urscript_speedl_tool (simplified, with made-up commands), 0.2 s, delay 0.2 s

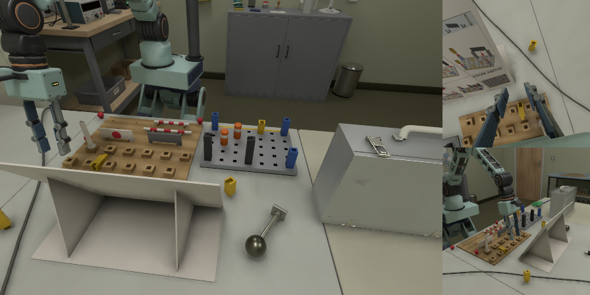R -408 362 445, -3 97 -23, -99 0 14, 44. Base. Camera 533, 2 63 78, 100 -3 0

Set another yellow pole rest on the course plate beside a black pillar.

speedl(in_tool([0.217, 0.100, 0.105, -0.25, 0.12, 0.82]), a=5)
rq_move(169)
set_base([0.000, 0.000, 0.00])
